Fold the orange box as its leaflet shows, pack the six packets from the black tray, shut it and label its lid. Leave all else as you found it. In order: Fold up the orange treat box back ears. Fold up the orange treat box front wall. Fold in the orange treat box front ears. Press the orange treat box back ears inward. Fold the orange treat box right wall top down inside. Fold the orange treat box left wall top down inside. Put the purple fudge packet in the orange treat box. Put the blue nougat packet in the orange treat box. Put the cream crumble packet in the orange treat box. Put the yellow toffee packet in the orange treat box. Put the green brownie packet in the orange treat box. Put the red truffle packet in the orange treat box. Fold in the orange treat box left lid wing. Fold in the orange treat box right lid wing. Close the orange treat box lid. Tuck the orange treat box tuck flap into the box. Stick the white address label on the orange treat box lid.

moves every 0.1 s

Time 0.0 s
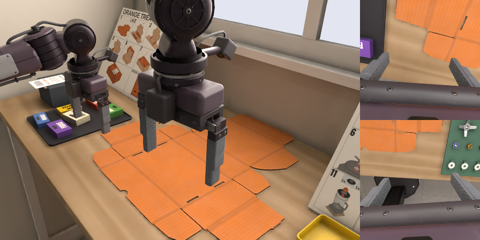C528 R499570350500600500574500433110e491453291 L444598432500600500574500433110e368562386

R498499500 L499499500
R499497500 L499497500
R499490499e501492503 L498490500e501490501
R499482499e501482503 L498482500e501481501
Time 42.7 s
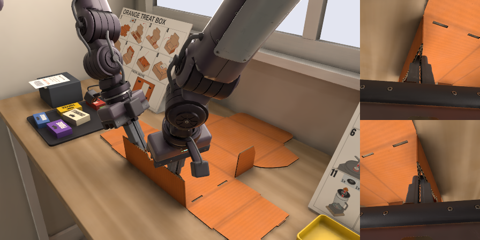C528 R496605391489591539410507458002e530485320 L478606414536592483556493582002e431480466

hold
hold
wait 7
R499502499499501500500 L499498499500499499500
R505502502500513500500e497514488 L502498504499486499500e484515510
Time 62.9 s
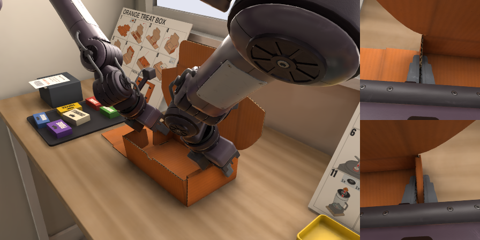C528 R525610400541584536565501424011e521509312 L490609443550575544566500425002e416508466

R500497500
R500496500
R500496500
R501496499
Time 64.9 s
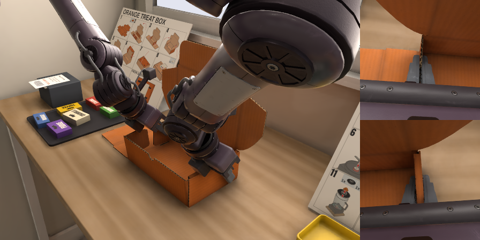C528 R526614399544583533565495424011e521511315 L490610443550575544566500425002e416508466

R498508498499501500500
R497505499501501501500
R497502500502501502500
R497501500
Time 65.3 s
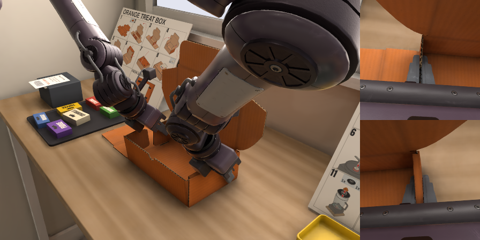C528 R526614399541584535565500424009e521510313 L490610443550575544566500425002e416508466

R497501500500500500500
hold
hold
R499504499498500498500
R501506497496500496500
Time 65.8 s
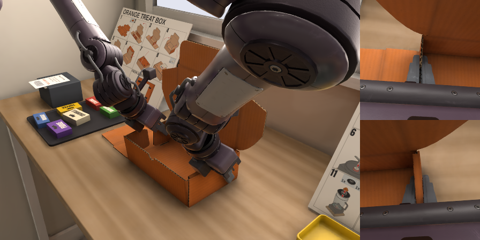C528 R526614399542584534565498424010e521510313 L490610443550575544566500425002e416507466

R502508496494500495500
R503509495493500494500
R503509495493501494500
R504510495494502494500
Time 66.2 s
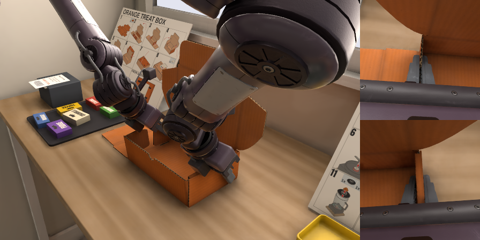C528 R526614399545584531566492425012e520511315 L490610443550575544566500425002e416508466

R504510495494502495500
hold
hold
R502508496498502498507
R501506497501502501500
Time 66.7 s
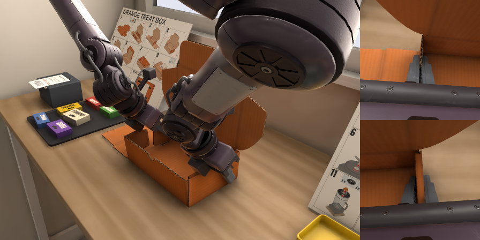C528 R526615399545584531565492425013e520511315 L490610443550575544566500425002e416508466

R500503499503501502500e501498499
R500501499503500502500
R499500500502500501500
R499499500502500501490
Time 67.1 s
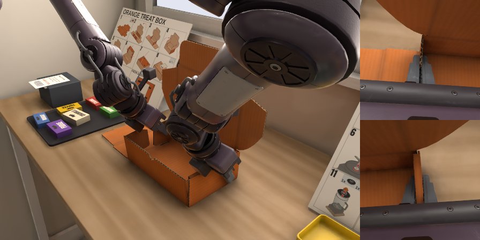C528 R526615399542584534565499424010e521510314 L490610443550575544566500425002e416508466

hold
hold
R499500499500500499515
hold
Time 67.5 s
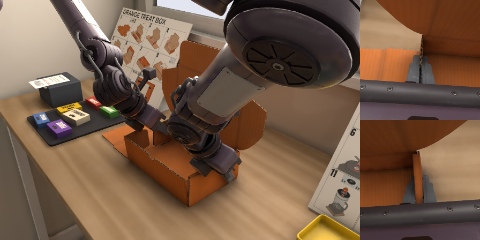C528 R526614399541584535565500424009e521510313 L490610443550575544566500425002e416507466

hold
hold
R499500500500500500487 L499499500500500500500
hold
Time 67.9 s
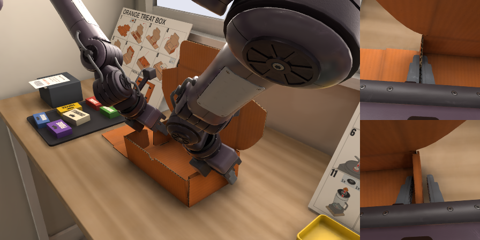C528 R526614399541584535565500424025e521510313 L490610443550575544566500425002e416507466

hold
hold
hold
L498502499
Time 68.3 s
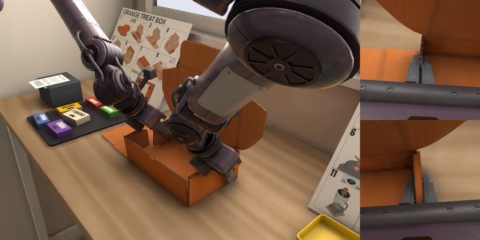C528 R526614399541584535565500424010e521510313 L490609443550575543566500425002e416507466

R500499500 L497504499
L497504499
L497504499499501501500
hold
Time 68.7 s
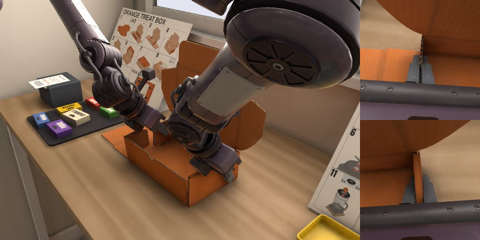C528 R526614399541584535565500424010e521510313 L490610442551574544566500424002e417507466

R500500500500500499500
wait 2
R500501500500500499500
R500503499499500498500
R501505498498501497500
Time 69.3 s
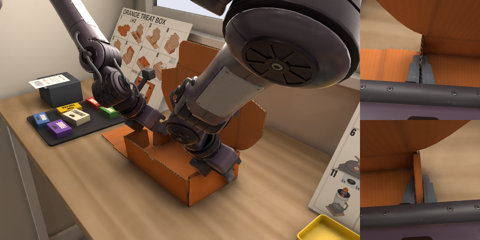C528 R526614399542584535565499424010e521510313 L490610442551574544565500424002e417507466

R501506498497501497500
R501507498497500498500
R501508498
hold
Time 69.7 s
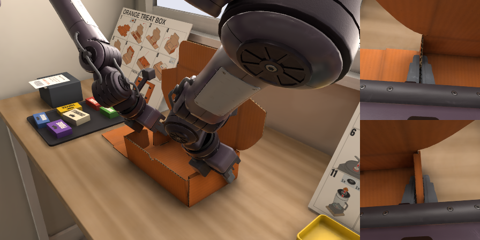C528 R526615399543584533565496424011e520511314 L490610442551574544565500424002e417507466

hold
R500505499501501499500
R500503500502501500500
R500501500502500501500
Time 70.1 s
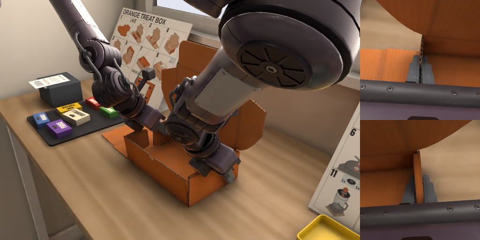C528 R526615399542584534565498424011e520511314 L490610442551574544565500424002e417507466

R500500500502500500500
R500499500502500499500
hold
hold
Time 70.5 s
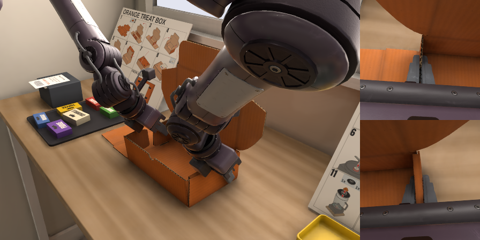C528 R526614399541584535565500424010e521510313 L490610442551574544565500424002e417507466

R500502500500500499526
R500503499498500498500
R501504498496500496500
R502506496494500494500
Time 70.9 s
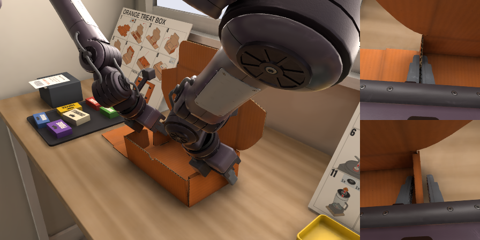C528 R527615399544584532565495424031e520511314 L490610442551574544565500424002e417507466

R502506496494500494500
R502506497495500494500
R502506498496500495500
R501507498
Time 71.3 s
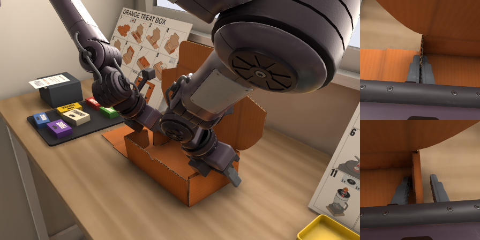C528 R527615398549583526564486425036e519513317 L490610442551574544565500424002e417507466

hold
R500506499500500498500
L498504499
hold
hold
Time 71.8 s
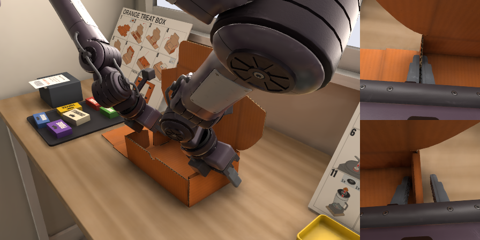C528 R527615398549583525564485425036e519513317 L490610442551574544565500424002e417507466

hold
R500508500502500499500
R499509501503500500500
R500509500
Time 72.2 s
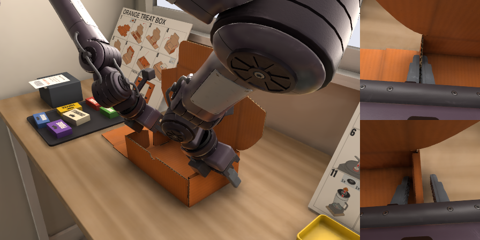C528 R527615398548584527564487425036e519513316 L490610442551574544565500424002e417507466

R500510500502500499500
R500510500502500499500
Re500501507
hold
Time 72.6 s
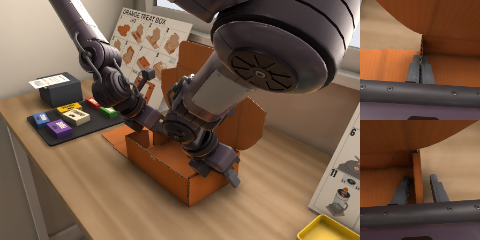C528 R527615398546584528565490425036e520512316 L490610442551574544565500424002e417507466

hold
R500507500503500499472 L498504499499500502522
R499504501505500500500 L496501498
R499501502506500501500 L490486492
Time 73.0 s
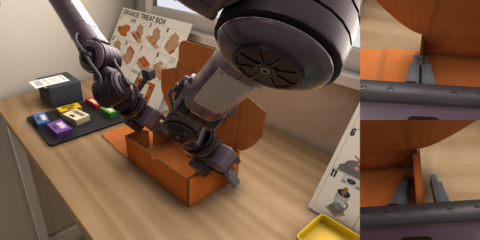C528 R527615399544585530565493424036e520512315 L490610442551574544566500424004e416508466

R499499502506500502500 L483467488498500501500
R499499501505500501500 L483457497497500501500e473484520
R499499501503500500500 L484460510494501501500
R498499501 L483472525489501502500
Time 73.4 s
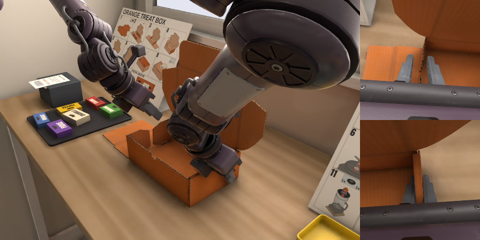C528 R526615399541584535565499424010e521510313 L484596440550577541565498424024e405501474

R498499501501500499500 L481485537485501503500
L479494542483502503500e452473515
L477500541483502502500e456477509
L475508539483502500500e459483504
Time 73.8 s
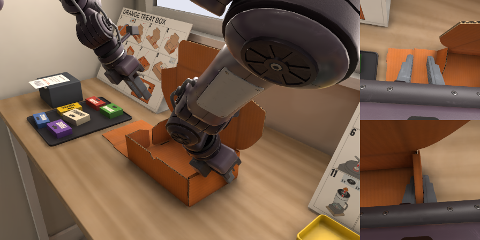C528 R526615399541584535565500424010e521510313 L474590458547586518563481425024e383491480

L475514535483503498500
L474520533484503497500
L475521529486502497500
L485513517492501498500
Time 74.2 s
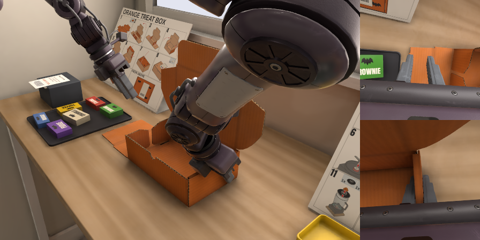C528 R526615400542584535565500424010e521510313 L463598473551586496560461430024e370489479

L495504504
hold
L500499498500500500500
hold
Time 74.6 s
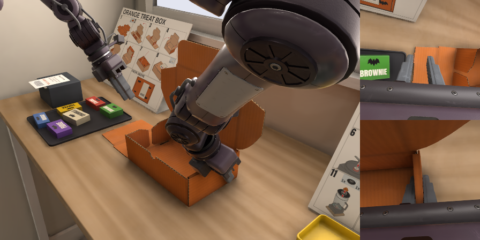C528 R526615400541584535565500424010e521510313 L462599475551586493559459430024e370489479

hold
R500500499
hold
R501500498 L501500498
L501500497
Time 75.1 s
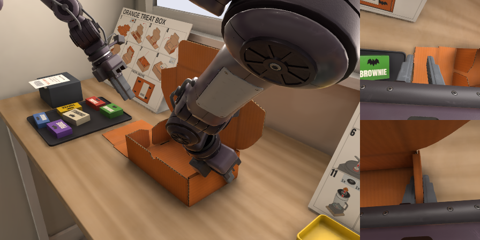C528 R526615399541584535565500424010e521510313 L462600475551586493559459430024e370489479

R501500498
hold
hold
hold
R501499498502500501500 L500506499500500500476
